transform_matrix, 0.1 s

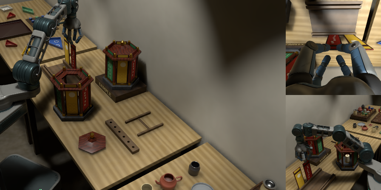R 667 -60 255, -1 0 -100, 96 26 -1, 32, tips 0 -26 158, 25 0 158, 0 25 157, -25 0 157. Base. Camera -892 -1194 1269, 74 29 -60, 42 -90 8
matrix: -0.264 0.964 -0.005 0.667 0.964 0.264 -0.003 -0.060 -0.001 -0.006 -1.000 0.255; gripper: 0.032; thumb: 0.000 -0.026 0.158; index: 0.025 0.000 0.158; middle: 0.000 0.025 0.157; ring: -0.025 0.000 0.157
base: 0.000 0.000 0.000

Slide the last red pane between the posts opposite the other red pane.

matrix: -0.265 0.964 0.002 0.668 0.964 0.265 -0.002 -0.060 -0.002 0.002 -1.000 0.250; middle: 0.000 0.025 0.158; ring: -0.025 0.000 0.158
